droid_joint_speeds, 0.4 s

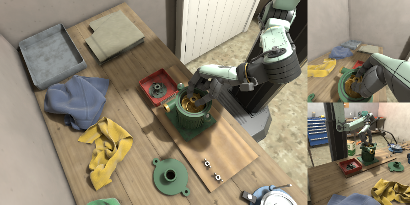R joints -39 -3 118 -52 -104 113, 500 105 169, 54 4 -84, 14 -99 4, 7, tips 24 37 148, 24 73 150, 8 54 76, -14 52 68. Torso joints 771. Camera 740 350 756, -16 -45 -88, -87 48 -8

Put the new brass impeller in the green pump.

[0.01, -0.01, -0.04, 0.01, 0.03, 0.03, 1.00, -0.003, 0.000, 0.000, 0.000, 0.000, 0.000, 0.000, 0.000, 0.000, 0.000, 0.000, 0.000, -0.001]
